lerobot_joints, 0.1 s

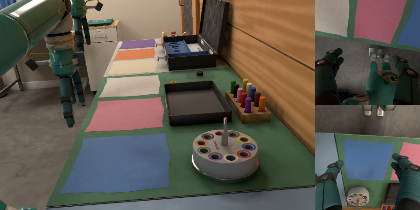R joints 142 67 -74 113 118 -98 -12, 427 -111 162, 0 0 -100, -3 100 0, 116, tips 0 -68 146, 12 66 147, -12 66 147. L joints 161 83 -89 106 -53 107 -28, 424 222 248, 0 0 -100, 3 -100 0, 117, tips 0 68 146, 12 -66 147, -12 -66 147. Torso joints 299. Base. Camera 578 -767 433, 7 91 -40, 99 -11 -7
{"right_j1.pos": 141.8, "right_j2.pos": 67.0, "right_j3.pos": -74.4, "right_j4.pos": 112.6, "right_j5.pos": 118.2, "right_j6.pos": -98.0, "right_j7.pos": -11.9, "right_grip.pos": 92, "right_thumb_x.pos": 0.0, "right_thumb_y.pos": -67.5, "right_thumb_z.pos": 146.1, "right_index_x.pos": 11.5, "right_index_y.pos": 65.9, "right_index_z.pos": 147.2, "right_middle_x.pos": -11.5, "right_middle_y.pos": 65.9, "right_middle_z.pos": 147.2, "left_j1.pos": 161.2, "left_j2.pos": 82.5, "left_j3.pos": -89.5, "left_j4.pos": 105.9, "left_j5.pos": -53.3, "left_j6.pos": 106.9, "left_j7.pos": -27.5, "left_grip.pos": 93, "left_thumb_x.pos": 0.0, "left_thumb_y.pos": 67.8, "left_thumb_z.pos": 145.9, "left_index_x.pos": 11.5, "left_index_y.pos": -66.3, "left_index_z.pos": 147.1, "left_middle_x.pos": -11.5, "left_middle_y.pos": -66.3, "left_middle_z.pos": 147.1, "t1.pos": 299.5, "forward.pos": 0.0, "left.pos": 0.0, "turn_left.pos": 0.0}

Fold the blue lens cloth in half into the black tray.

{"right_j1.pos": 140.4, "right_j2.pos": 67.7, "right_j3.pos": -73.9, "right_j4.pos": 112.4, "right_j5.pos": 117.2, "right_j6.pos": -98.3, "right_j7.pos": -18.1, "right_grip.pos": 80, "right_thumb_x.pos": 0.0, "right_thumb_y.pos": -59.5, "right_thumb_z.pos": 145.1, "right_index_x.pos": 11.5, "right_index_y.pos": 55.9, "right_index_z.pos": 146.2, "right_middle_x.pos": -11.5, "right_middle_y.pos": 55.9, "right_middle_z.pos": 146.2, "left_j1.pos": 157.8, "left_j2.pos": 80.3, "left_j3.pos": -86.7, "left_j4.pos": 106.0, "left_j5.pos": -54.3, "left_j6.pos": 105.6, "left_j7.pos": -20.6, "left_grip.pos": 80, "left_thumb_x.pos": 0.0, "left_thumb_y.pos": 58.8, "left_thumb_z.pos": 145.9, "left_index_x.pos": 11.5, "left_index_y.pos": -55.3, "left_index_z.pos": 147.1, "left_middle_x.pos": -11.5, "left_middle_y.pos": -55.3, "left_middle_z.pos": 147.1, "t1.pos": 299.9, "forward.pos": 0.0, "left.pos": 0.0, "turn_left.pos": 0.0}
